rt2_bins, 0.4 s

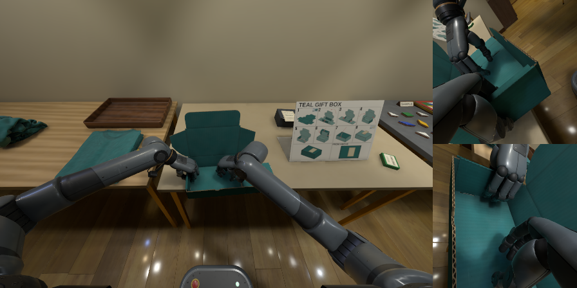R 491 -48 811, -4 -6 -100, 59 81 -7, 31, tips 17 24 123, 26 73 125, 6 69 125, -15 70 121. L 482 126 807, 1 4 -100, -7 100 4, 3, tips 17 -40 122, 25 -59 124, 6 -59 124, -14 -60 120. Base. Head 0 45. Camera 131 0 1379, 71 0 -71, 0 -100 0

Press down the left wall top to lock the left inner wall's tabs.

0 125 128 128 128 128 124 176 128 128 128 128 127 128 128 128 128 128 128 128 128 128 128 128 128 125 255 128 127 127 128 129 127 128 128 128 128 129 128 128 128 128 128 128
